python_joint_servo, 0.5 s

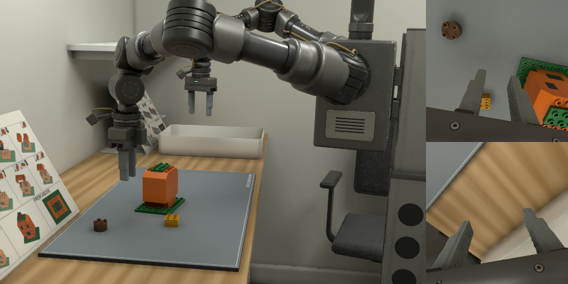R joints 120 18 -125 86 -67 30 -97, 589 -209 977, 0 0 -100, 95 -32 0, 67. L joints 115 44 -126 94 -71 16 -40, 542 397 906, 0 0 -100, 7 -100 0, 30. Torso joints 665. Base. Camera -65 1488 1242, 33 -92 -20, -94 -34 2
right.servo_j([2.086, 0.321, -2.189, 1.495, -1.166, 0.519, -1.686])
right.gripper.move(0.067)
left.servo_j([2.000, 0.776, -2.198, 1.637, -1.233, 0.284, -0.690])
left.gripper.move(0.030)
torso.move(0.665)
base.move(0.000, 0.000, 0.000)

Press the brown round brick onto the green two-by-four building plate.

right.servo_j([2.085, 0.322, -2.189, 1.496, -1.166, 0.518, -1.686])
left.servo_j([1.839, 0.826, -2.225, 1.337, -1.164, 0.274, -1.007])
